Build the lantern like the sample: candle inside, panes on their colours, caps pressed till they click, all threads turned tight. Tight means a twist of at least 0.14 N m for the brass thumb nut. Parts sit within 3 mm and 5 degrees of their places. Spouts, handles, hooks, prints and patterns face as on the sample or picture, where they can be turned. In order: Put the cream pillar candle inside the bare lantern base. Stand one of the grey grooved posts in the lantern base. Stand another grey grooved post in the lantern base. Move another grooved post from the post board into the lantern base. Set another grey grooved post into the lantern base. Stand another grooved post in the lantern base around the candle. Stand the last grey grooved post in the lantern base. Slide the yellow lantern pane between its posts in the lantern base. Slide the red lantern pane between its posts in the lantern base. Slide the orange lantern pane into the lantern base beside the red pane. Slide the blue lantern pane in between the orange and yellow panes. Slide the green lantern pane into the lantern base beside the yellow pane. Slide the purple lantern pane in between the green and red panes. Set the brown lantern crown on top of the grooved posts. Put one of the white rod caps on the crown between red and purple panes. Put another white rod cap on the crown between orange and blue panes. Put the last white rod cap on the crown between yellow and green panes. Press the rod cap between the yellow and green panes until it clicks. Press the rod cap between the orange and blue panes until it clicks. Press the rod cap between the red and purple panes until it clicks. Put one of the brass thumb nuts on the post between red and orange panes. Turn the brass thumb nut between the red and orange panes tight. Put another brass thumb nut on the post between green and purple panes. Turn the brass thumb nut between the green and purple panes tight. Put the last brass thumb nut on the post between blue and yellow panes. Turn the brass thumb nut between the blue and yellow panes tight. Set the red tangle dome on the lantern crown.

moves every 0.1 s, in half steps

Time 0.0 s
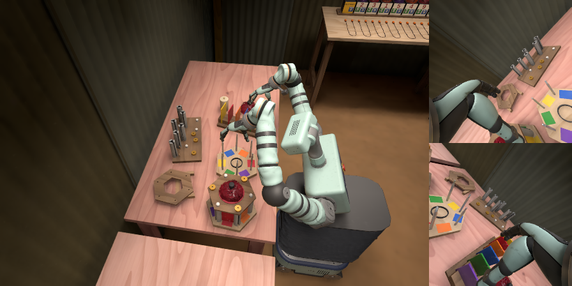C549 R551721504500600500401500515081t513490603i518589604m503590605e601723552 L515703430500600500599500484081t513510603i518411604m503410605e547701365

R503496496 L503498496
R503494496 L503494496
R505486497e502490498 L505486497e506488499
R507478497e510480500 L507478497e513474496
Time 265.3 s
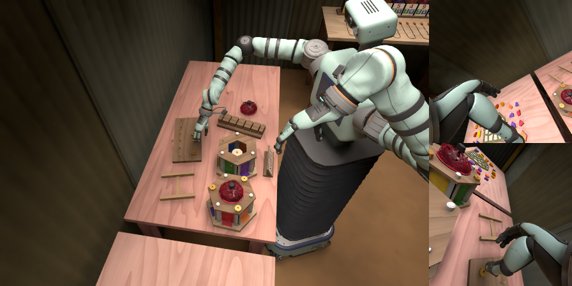C549 R478738465501600500438500422038t513514605i520565605m505565605e532661535 L544614347500600500597500524081t513510603i518411604m503410605e619619333

R430574527t500501500i500499500m500499500
R445586522500500502500
R464590516
R484584509
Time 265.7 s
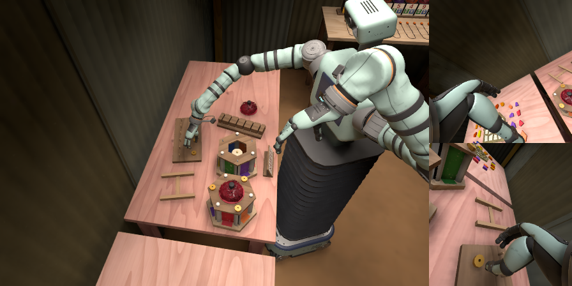C549 R464759470500600500437500422036t513515605i520564605m505564605e533681527 L544614347500600500597500524081t513510603i518411604m503410605e619619333

R497562504
R504538499
R506518499
hold
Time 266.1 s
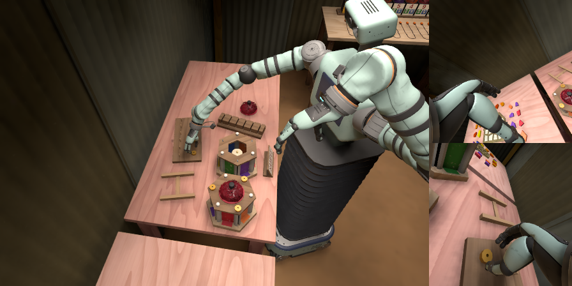C549 R464766471500600500438500422036t513515605i520564605m505564605e535690521 L544614347500600500597500524081t513510603i518411604m503410605e619619333

hold
hold
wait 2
R504496499
hold
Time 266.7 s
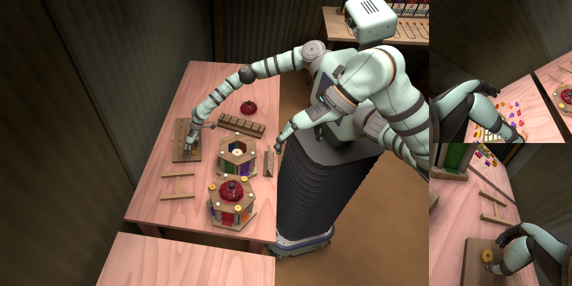C549 R464766470500600500438500422036t513515605i520564605m505564605e535690521 L544614347500600500597500524081t513510603i518411604m503410605e619619333

hold
hold
R502504500500502500500
R504512501
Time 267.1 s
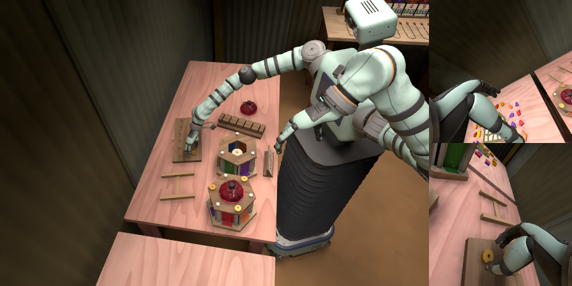C549 R464767470500600500437500422036t513515605i520564605m505564605e535690520 L544614347500600500597500524081t513510603i518411604m503410605e619619333

R504520503
R502526502t500503500i500497500m500497500
R502522500t500505500i500495500m500495500
R504516501t500505500i500495500m500495500
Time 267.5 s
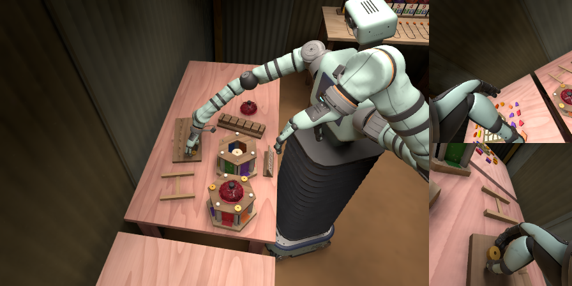C549 R464773470500600500437500422030t513518605i520560605m505560605e536695516 L544614347500600500597500524081t513510603i518411604m503410605e619619333

Rt500505500i500495500m500495500
R502500502t500505500i500495500m500495500
Rt500505500i500495500m500495500
Rt500503500i500495500m500495500
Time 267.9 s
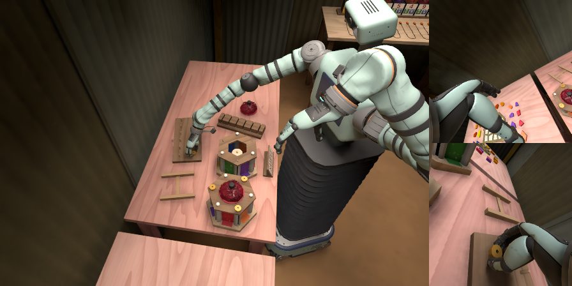C549 R464774470500600500437500422021t513521605i520555606m505555606e537696514 L544614347500600500597500524081t513510603i518411604m503410605e619619333

Rt500502499i500499499m500499499
Rt500507498i499497499m500498499
Rt501512497i499496499m500497498
Rt501513497i499495499m500496499
R504494501i499494498m500495498
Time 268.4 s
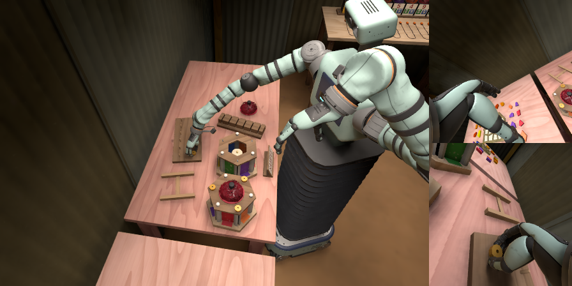C549 R464774470500600500437500422020t513523604i520555606m505555605e537696514 L544614347500600500597500524081t513510603i518411604m503410605e619619333

R504482501500498500500t501511497
R506466501500496500500m500494498
R508444501500490500500e486458542
R516424501500482500500
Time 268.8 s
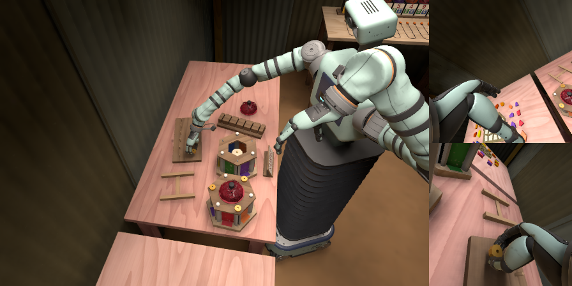C549 R464769470500600500439500421020t513523604i520555605m505555605e535691520 L544614347500600500597500524081t513510603i518411604m503410605e619619333

R531412500500474500500
R541408498498466500500
R549420497498464498500
R554432496500462498500
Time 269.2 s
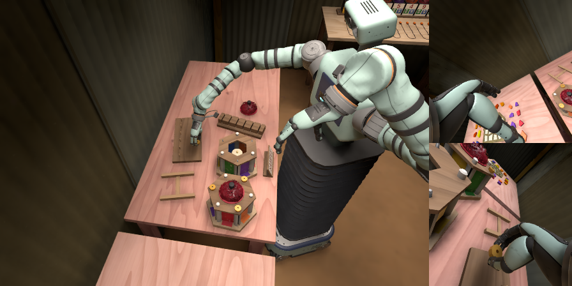C549 R471751469499600500456500410020t513523604i520555605m506555605e534680533 L544614347500600500597500524081t513510603i518411604m503410605e619619333

R556444494500462500500
R556452494498462498500e504476523
R556458494498462498500
R556464494500462500500
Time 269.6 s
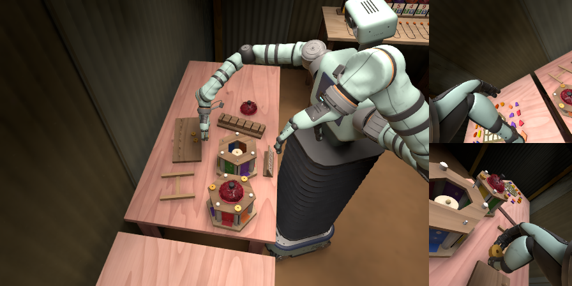C549 R484740468499600500487500401020t513523604i520555605m506555605e535674540 L544614347500600500597500524081t513510603i518411604m503410605e619619333

R556470494500462500500
R558472495498462498500
R558474495498462498500
R556478494500460498500
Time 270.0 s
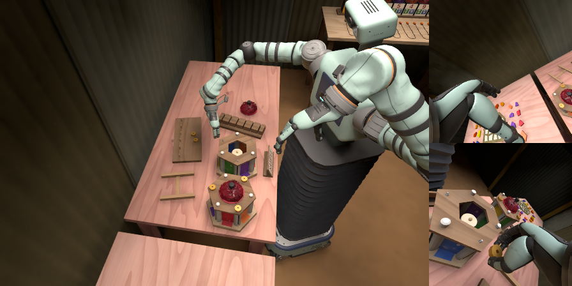C549 R496734467499600500514500401020t513523604i520555605m506555605e536672543 L544614347500600500597500524081t513510603i518411604m503410605e619619333

R556480494500460498500
R554482494500462500500
R554484494500462500500
R556484494500462498500
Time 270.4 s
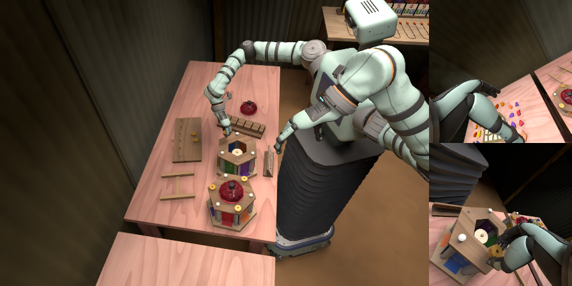C549 R508731465499600500542500409020t513523604i520555605m506555605e536672543 L544614347500600500597500524081t513510603i518411604m503410605e619619333

R554486496500462498500e495492493
R552488496498462500500e494490491
R552488496498462500500e496498491
R550490495500464498500
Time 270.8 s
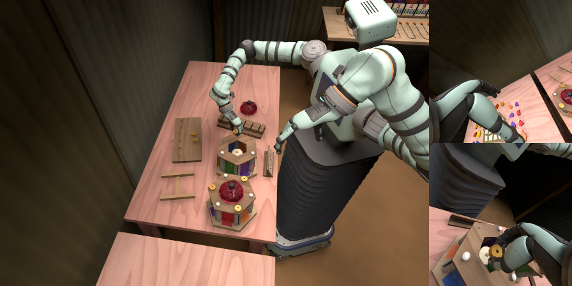C549 R518729464499600499564500423020t513523604i520555605m506555605e536670542 L544614347500600500597500524081t513510603i518411604m503410605e619619333

R548494495500464498500
R545496496500462500500
R541498498500462500500
R537500497500464500500
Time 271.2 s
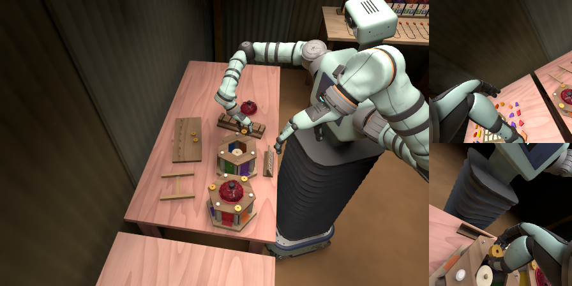C549 R528728463500600500585500447020t513523604i520555605m506555605e534671539 L544614347500600500597500524081t513510603i518411604m503410605e619619333

R533504496500464500500
R531510498500462500500
R527514499500462500500
R522516500500464500500
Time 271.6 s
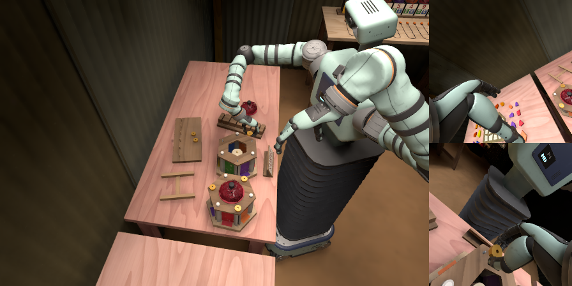C549 R535731462500600499596500473020t513523604i520555605m506555605e533673534 L544614347500600500597500524081t513510603i518411604m503410605e619619333

R516520501500466500500
R512524500500468500500
R506522501500476500500
R504516503502488500500
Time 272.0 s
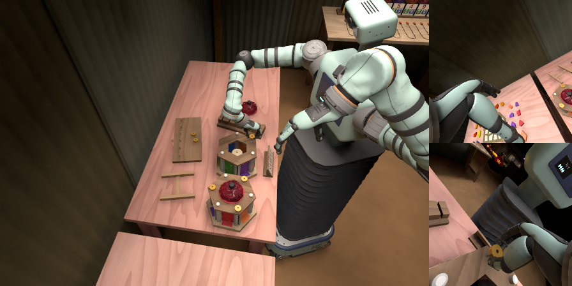C549 R537736462500600499600500494020t513523604i520555605m506555605e532676528 L544614347500600500597500524081t513510603i518411604m503410605e619619333

R504508503
R502500502500500500500
hold
hold
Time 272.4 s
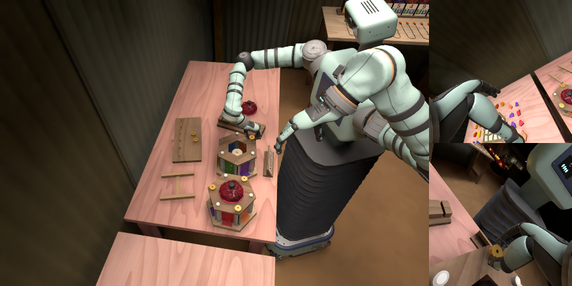C549 R537737462500600500600500497020t513523604i520555605m506555605e532677527 L544614347500600500597500524081t513510603i518411604m503410605e619619333

hold
hold
R502498502
hold
R502498502
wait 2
R502500502
R502502502498500502500
R504504503
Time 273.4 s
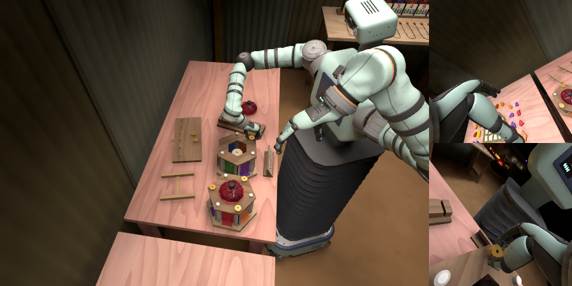C549 R537738462500600499600500497020t513523604i520555605m506555605e532677528 L544614347500600500597500524081t513510603i518411604m503410605e619619333

R504502503
R502502502
R502502502
R502502502
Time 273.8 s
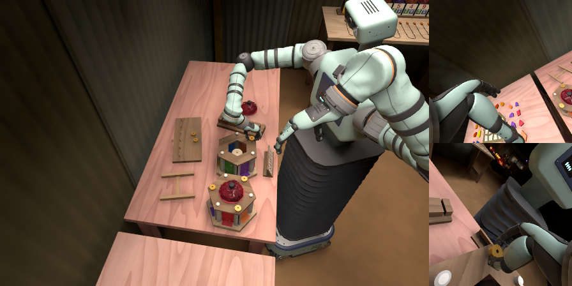C549 R537739462500600499600500497020t513523604i520555605m506555605e532678528 L544614347500600500597500524081t513510603i518411604m503410605e619619333

R502502502
hold
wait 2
R502498502
R502494502
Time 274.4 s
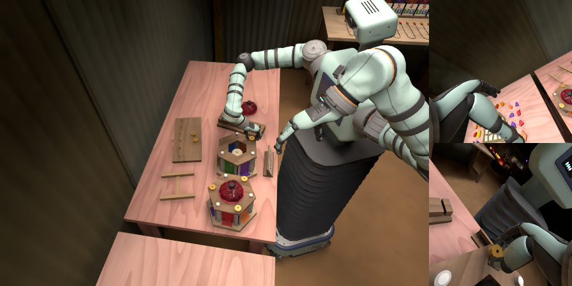C549 R537739462500600499600500497020t513523604i520555605m506554605e532678528 L544614347500600500597500524081t513510603i518411604m503410605e619619333

R502492502
R504494501502498502500
hold
hold
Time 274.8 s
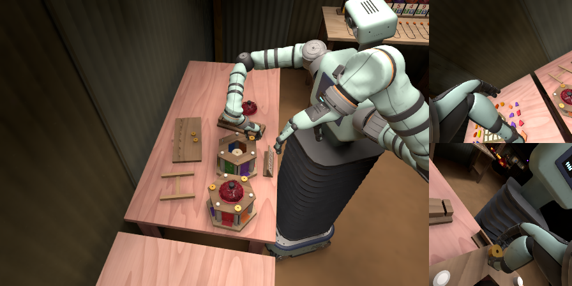C549 R537739462499600500600501498020t513523604i520555605m506555605e532678527 L544614347500600500597500524081t513510603i518411604m503410605e619619333

R502496502
R502496502
hold
R502496502498500500500
R502498502498502498500
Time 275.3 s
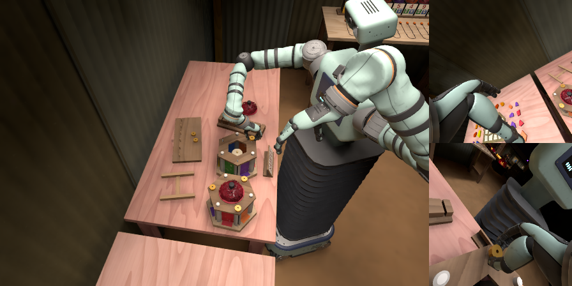C549 R537738462499600499600501498020t513523604i520555605m506555605e532677528 L544614347500600500597500524081t513510603i518411604m503410605e619619333

hold
R502500502
R502502500
R502502500
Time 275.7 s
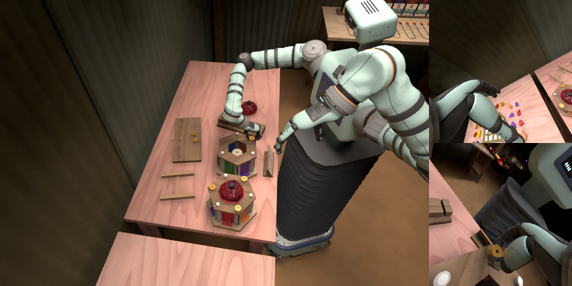C549 R537739462500600499600500497020t513523604i520555605m506555605e532678528 L544614347500600500597500524081t513510603i518411604m503410605e619619333

R502502502
hold
hold
R502498502i500495499m499494498
